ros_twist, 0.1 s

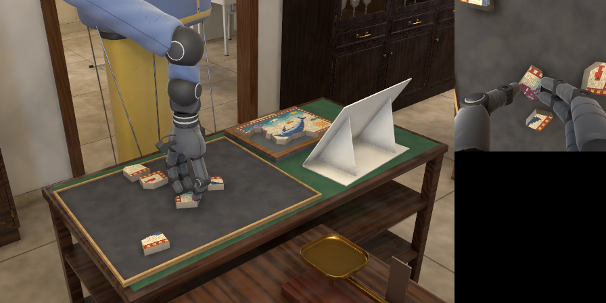R 722 -713 53, -1 -1 -100, -96 29 1, 35, tips 0 -29 176, 15 28 178, -15 28 178. Camera 1422 -1536 710, -51 73 -46, 82 57 -2

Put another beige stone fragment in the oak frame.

twist: {linear: {x: -0.003, y: 0.000, z: -0.011}, angular: {x: 0.00, y: 0.00, z: 0.00}}
gripper: {position: 0.035}
thumb: {thumb_x: 0.000, thumb_y: 0.000, thumb_z: 0.000}
index: {index_x: 0.000, index_y: 0.000, index_z: 0.000}
middle: {middle_x: 0.000, middle_y: 0.000, middle_z: 0.000}
